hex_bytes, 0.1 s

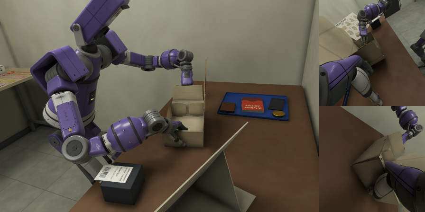R 44 590 832, 53 84 -11, 20 0 98, 4, tips 16 40 122, 20 59 124, 4 59 124, -12 60 120. L 93 528 1205, 1 100 7, 5 -7 100, 72, tips 15 4 125, 21 -85 126, 4 -82 125, -12 -83 121. Base. Camera 611, -5 43 90, 99 11 0

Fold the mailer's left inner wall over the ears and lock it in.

800800800800800800FFF8008008008008008008008008008008008008047827D783C7FD84159E8017E080080080080080080080080080D800800800800
